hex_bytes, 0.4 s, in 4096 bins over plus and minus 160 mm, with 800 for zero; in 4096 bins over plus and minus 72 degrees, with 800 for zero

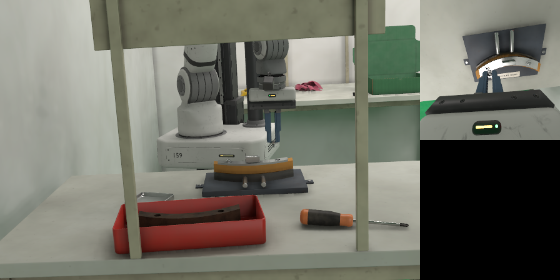R 139 287 1358, -1 100 1, -99 -1 10, 9. Camera 1255, -1 21 98, 100 6 0

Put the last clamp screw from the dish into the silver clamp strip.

7DB7BD89A8047FF794FFC
